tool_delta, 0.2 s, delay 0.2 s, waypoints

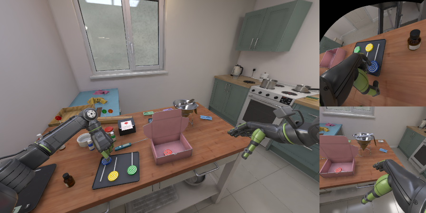R 300 328 316, -50 87 7, 15 0 99, 96, tips 15 -12 123, 21 106 124, 4 106 125, -13 107 122, -28 104 102. L -292 497 391, -9 99 7, -77 -12 63, 34, tips 16 -13 110, 15 -81 112, 6 -44 74, -10 -40 66, -21 -39 59. Base. Camera 520, 0 47 88, 100 0 0

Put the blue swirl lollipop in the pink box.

R500501500499500500500t500500500i500500500r500500500l500500500 L505492508500500500501t500500500i500499501m500500500r500500500l501499499
